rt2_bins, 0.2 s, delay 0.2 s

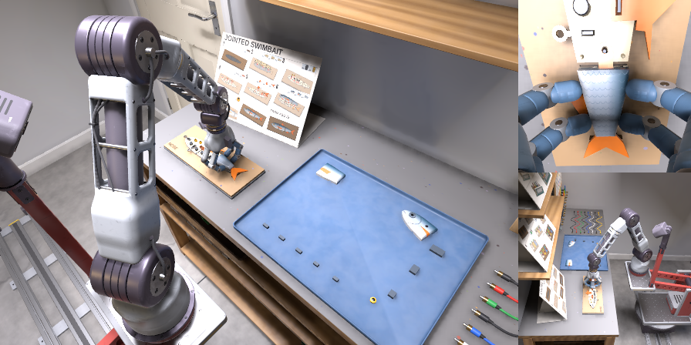R 725 229 29, -1 2 -100, 100 -1 -1, 36, tips 18 -26 131, 18 26 130, -18 21 131, -18 -21 131. Base. Camera 290 -466 806, 44 54 -72, 70 -71 -9

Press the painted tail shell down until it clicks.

0 128 128 133 127 127 128 164 128 128 128 128 130 128 128 132 128 128 124 128 128 128 128
